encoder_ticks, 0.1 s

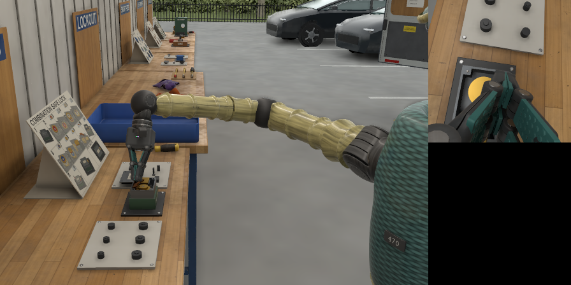R joints -43 88 -127 100 112 81 -50, 625 -625 105, 27 42 -87, 85 -53 0, 0. Torso joints 545. Base. Camera 961 608 660, -41 -85 -33, -90 43 2
1558,3044,608,3182,3324,2969,1479,0,545,0,0,2048

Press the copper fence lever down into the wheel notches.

1557,3042,606,3181,3324,2968,1475,0,545,0,0,2048
